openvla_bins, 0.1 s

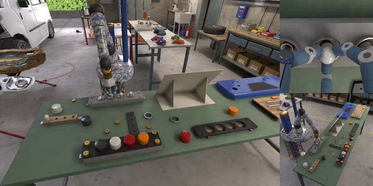R -212 16 1096, 3 82 57, 95 15 -27, 18, tips 0 -16 145, 16 9 145, -14 9 145. Base. Camera 700, 1 -82 -57

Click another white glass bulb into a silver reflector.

128 126 127 128 128 128 5 128 128 128 128 128 128 128 128 128 128 128 128
